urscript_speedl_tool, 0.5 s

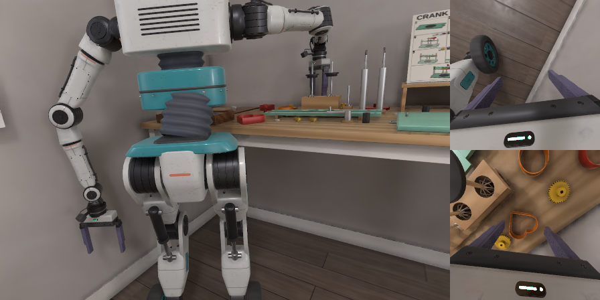R 472 91 1307, 0 100 0, -13 0 99, 110. L -538 628 888, 0 100 0, -100 0 5, 128. Base. Camera 988, -2 26 97, 100 7 0

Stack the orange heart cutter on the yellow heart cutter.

speedl(in_tool([-0.008, -0.004, 0.018, 0.00, 0.00, 0.00]), a=5) # right
rq_move(37) # right
speedl(in_tool([0.000, 0.000, 0.000, 0.00, 0.00, 0.00]), a=5) # left
rq_move(0) # left
set_base([0.000, 0.000, 0.000])
